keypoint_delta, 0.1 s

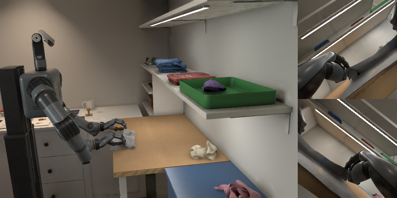R -181 604 1510, 82 54 18, 52 -84 11, 0, tips 18 51 119, 25 65 124, 6 59 124, -14 60 121. L -197 604 1758, 84 54 -1, -54 84 3, 0, tips 19 -57 118, 26 -71 124, 6 -62 125, -14 -63 121. Base. Camera 1463, -1 22 98, 100 4 0

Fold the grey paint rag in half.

R499498500499500500499500500t501508496i500492498m500496498r500503500 L499499500t500496496i499509498m500506497r500498500 B500500500
